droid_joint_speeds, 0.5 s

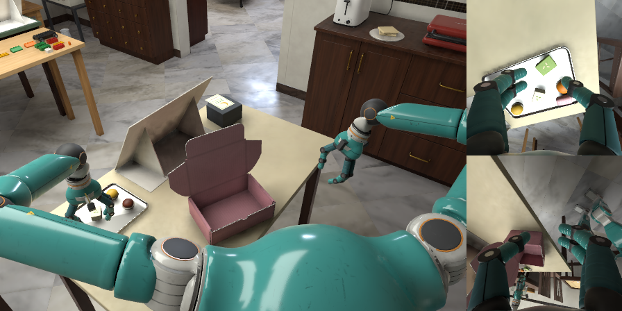R joints 115 81 -94 105 -61 61 14, 502 -202 162, 1 38 -93, -90 -40 -18, 44, tips 0 -31 145, 12 30 147, -12 30 147. L joints 90 104 -84 98 -77 70 129, 435 506 97, 0 0 -100, -44 90 0, 55, tips 0 37 145, 12 -35 147, -12 -36 146. Torso joints 415. Base. Camera -262 170 897, 76 -8 -64, -10 -100 1

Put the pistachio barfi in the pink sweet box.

[0.00, 0.00, 0.00, 0.00, 0.00, 0.00, 0.00, 0.65, 0.000, 0.000, 0.000, 0.000, 0.000, 0.000, 0.000, 0.000, 0.000, -0.04, 0.00, 0.01, -0.01, 0.00, -0.03, 0.70, 0.55, 0.000, 0.000, 0.000, 0.000, 0.000, 0.000, 0.000, 0.000, 0.000, 0.000, 0.000, 0.000, 0.000]
